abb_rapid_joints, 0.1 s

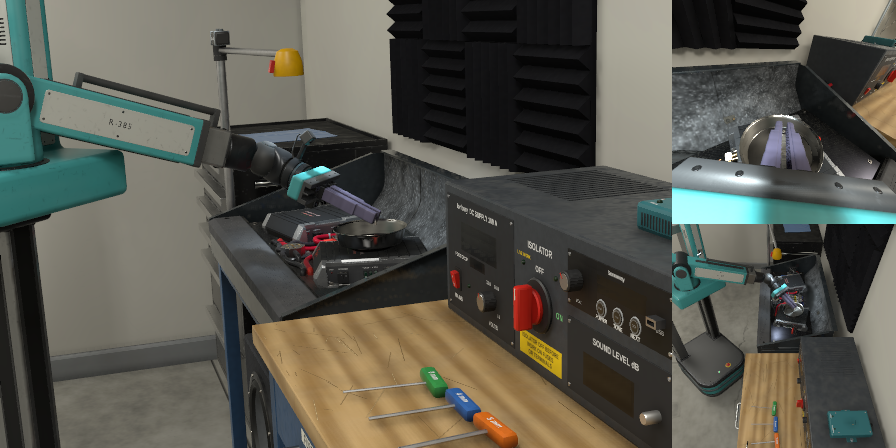R joints -59 71 34 -74 -52 -84, 565 460 936, 91 4 -40, 5 -100 0, 8. Torso joints 704. Camera 1457 -1221 1340, -49 84 -22, 87 49 -5
MoveAbsJ [-58.9,71.0,34.2,-74.1,-52.4,-84.0], vmax, fine, tool0;
g_MoveTo 8.0;
Set_torso [704.2];

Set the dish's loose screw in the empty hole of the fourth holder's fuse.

MoveAbsJ [-60.7,71.9,29.0,-74.4,-48.2,-86.0], vmax, fine, tool0;
g_MoveTo 5.2;
